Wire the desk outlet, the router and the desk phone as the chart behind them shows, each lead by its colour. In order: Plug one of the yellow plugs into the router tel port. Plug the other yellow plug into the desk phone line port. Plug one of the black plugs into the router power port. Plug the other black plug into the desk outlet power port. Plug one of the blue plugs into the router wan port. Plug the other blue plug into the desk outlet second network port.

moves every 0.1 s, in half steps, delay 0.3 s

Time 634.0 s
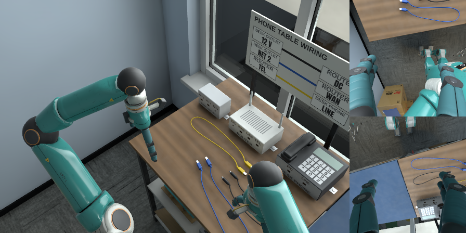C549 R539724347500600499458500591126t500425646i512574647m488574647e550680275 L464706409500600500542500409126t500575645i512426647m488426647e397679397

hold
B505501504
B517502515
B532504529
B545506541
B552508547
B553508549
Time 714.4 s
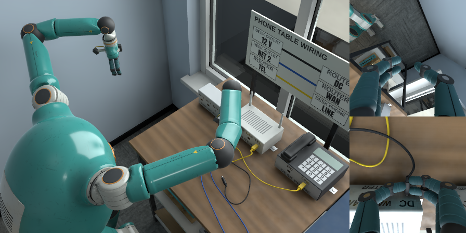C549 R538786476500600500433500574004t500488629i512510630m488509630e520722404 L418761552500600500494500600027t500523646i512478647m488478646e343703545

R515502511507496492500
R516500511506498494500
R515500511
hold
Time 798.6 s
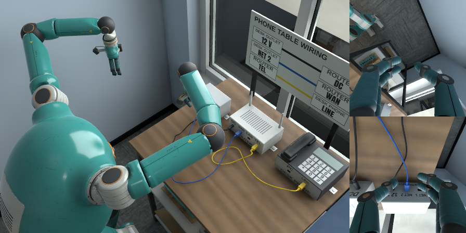C549 R500769494510599511431499573040t500471646i512528647m488528647e514717416 L418761552500600500494500600027t500523646i512478647m488478646e343703545

R441470453490508510500
R462480470492506507500
R481492485
hold
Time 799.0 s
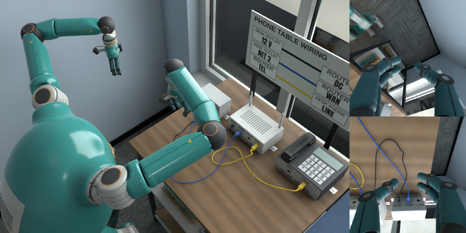C549 R486761483503600503437499578039t500472646i512528647m488528647e515713414 L418761552500600500494500600027t500523646i512478647m488478646e343703545

hold
R500500500
hold
hold
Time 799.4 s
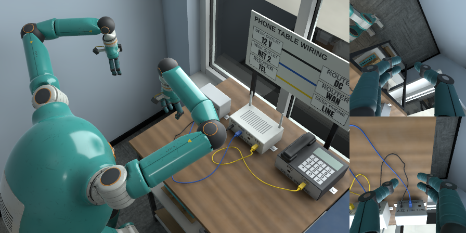C549 R482759480501600500439500579039t500472646i512528647m488528647e514712414 L418761552500600500494500600027t500523646i512478647m488478646e343703545

hold
hold
hold
hold
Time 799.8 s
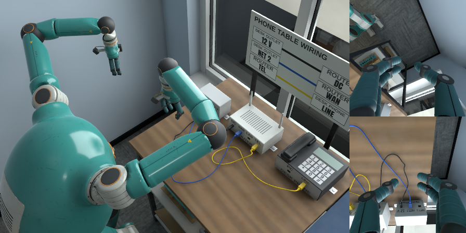C549 R482759480501600500438500579039t500472646i512528647m488528647e514712414 L418761552500600500494500600027t500523646i512478647m488478646e343703545

hold
hold
hold
hold
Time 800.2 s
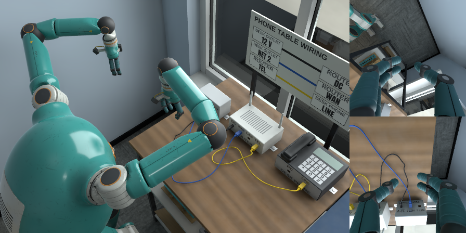C549 R482759480501600500438500579039t500472646i512528647m488528647e514712414 L418761552500600500494500600027t500523646i512478647m488478646e343703545

done
